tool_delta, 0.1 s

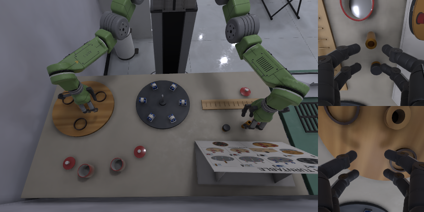R -361 689 341, 0 100 0, -28 0 96, 43, tips 18 -30 147, 18 30 147, -18 29 146, -18 -30 146. L 395 681 247, 0 100 0, -7 0 -100, 34, tips 18 25 147, 18 -25 146, -18 -25 147, -18 24 146. Base. Camera 774, -3 90 43, 100 3 0

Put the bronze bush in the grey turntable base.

R500500500500500500501t500500500i500500500r500500500 L500500520500501500501t500500500i500500500m500500500r500499500 B500500500
